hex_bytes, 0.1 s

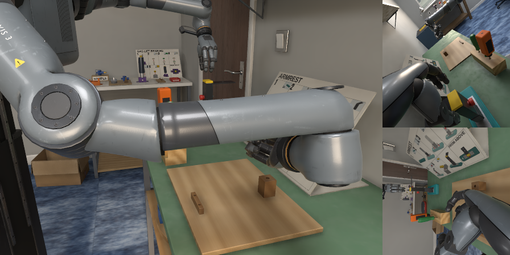R 108 190 552, -73 -14 67, 45 65 62, 30, tips 17 14 108, 27 79 110, 6 44 75, -13 40 66. L 57 130 1161, 1 100 -3, -27 3 96, 65, tips 17 -6 123, 27 -87 124, 6 -88 125, -13 -40 66. Camera 400, 0 32 95, 100 1 0

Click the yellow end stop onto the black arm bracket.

800800800800800800AEB8008008008008008008008008008008008008678D079980080080053A800800800800800800800800800800800800
